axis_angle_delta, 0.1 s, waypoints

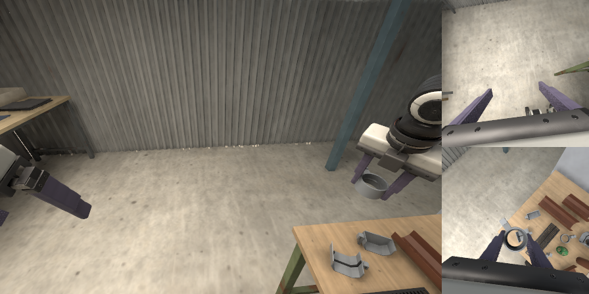R 443 -425 326, 22 -22 -95, -83 -55 -7, 57. L 388 279 392, 34 0 -94, 0 -100 0, 128. Base. Camera 158 -10 657, 83 -9 -54, -11 -99 0

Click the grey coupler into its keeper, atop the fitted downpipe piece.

right position: 0.1 0.0 0.0; rotation: -0.05 0.65 0.76 0.3; gripper: 4.7
left position: 0.1 0.1 0.0; rotation: 0.07 1.00 -0.04 0.2
base: -7.7 0.0 -0.1
